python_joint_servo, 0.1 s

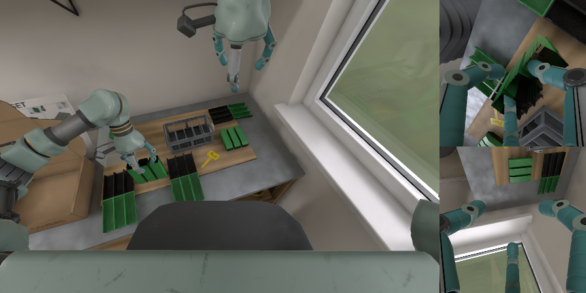R joints 129 18 -95 103 148 -112 135, 445 -41 488, 28 -8 -96, 93 -24 29, 75, tips 0 -46 147, 39 22 147, -39 23 147. L joints 55 53 -58 107 138 -132 -2, 384 285 154, -31 -11 -94, 16 97 -17, 38, tips 0 29 146, 17 -10 143, -25 -19 146. Torso joints 472. Base. Head 0 54. Camera 99 2 678, 58 0 -81, 0 -100 0
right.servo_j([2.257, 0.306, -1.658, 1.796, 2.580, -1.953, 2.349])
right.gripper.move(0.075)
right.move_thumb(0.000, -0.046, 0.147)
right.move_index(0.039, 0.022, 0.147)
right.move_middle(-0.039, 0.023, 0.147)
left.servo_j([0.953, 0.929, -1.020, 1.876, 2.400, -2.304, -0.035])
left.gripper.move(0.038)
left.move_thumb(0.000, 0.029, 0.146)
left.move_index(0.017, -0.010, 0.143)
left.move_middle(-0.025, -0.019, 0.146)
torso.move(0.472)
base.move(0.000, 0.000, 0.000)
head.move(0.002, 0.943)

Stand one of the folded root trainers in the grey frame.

right.servo_j([2.257, 0.308, -1.658, 1.798, 2.580, -1.952, 2.349])
right.move_middle(-0.040, 0.022, 0.147)
left.servo_j([1.183, 0.883, -1.110, 1.790, 2.523, -2.307, 0.156])
left.gripper.move(0.019)
left.move_thumb(0.000, 0.018, 0.143)
left.move_index(0.013, -0.007, 0.141)
left.move_middle(-0.012, -0.005, 0.141)
head.move(0.001, 0.942)
